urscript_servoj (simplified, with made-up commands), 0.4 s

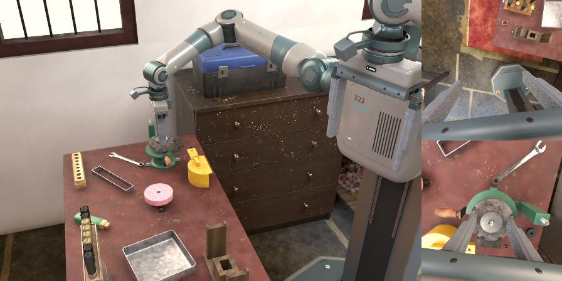R joints 14 99 -30 99 -84 72 -151, 412 -671 112, 0 0 -100, -40 -92 0, 63. L joints 149 33 -117 93 -42 99 -129, 501 202 546, 0 0 -100, 0 -100 0, 128. Torso joints 661. Base. Camera 1123 571 972, -51 -68 -52, -79 61 -1
right: servoj([0.2369, 1.7250, -0.5281, 1.7330, -1.4647, 1.2633, -2.6415])
right: rq_move(129)
left: servoj([2.6051, 0.5736, -2.0427, 1.6183, -0.7408, 1.7192, -2.2436])
left: rq_move(0)
set_torso([0.661])
set_base([0.000, 0.000, 0.0000])

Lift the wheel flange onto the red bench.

right: servoj([0.2371, 1.7247, -0.5264, 1.7309, -1.4615, 1.2681, -2.6442])
right: rq_move(186)
set_base([0.000, 0.000, 0.0003])
